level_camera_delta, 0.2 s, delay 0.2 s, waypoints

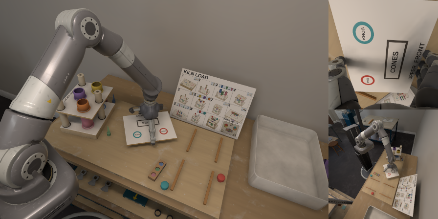R -16 825 764, 0 100 2, -24 -2 97, 152, tips 0 -110 165, 30 107 167, 0 107 167, -30 107 167. Base. Camera 1711, 5 67 74, 100 -8 0

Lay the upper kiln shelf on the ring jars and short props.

R486490484499456500499t500537515i500482508m500480509r500481509 B500500500
